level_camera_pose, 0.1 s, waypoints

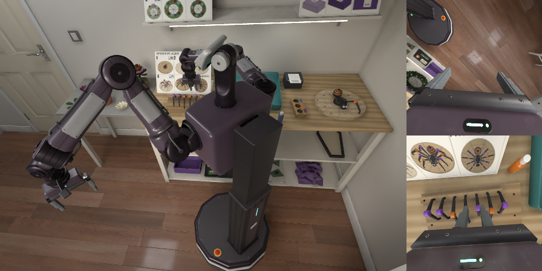R -131 894 1253, 4 96 29, 99 0 -12, 26. L -508 714 381, 1 100 0, -80 1 -60, 110. Base. Camera 1031, -5 74 67, 100 7 0
R467724563504596529599500488026 L373678345501600500420501440110 B500500500

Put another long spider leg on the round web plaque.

L373678345500600500420500440110 B500520534
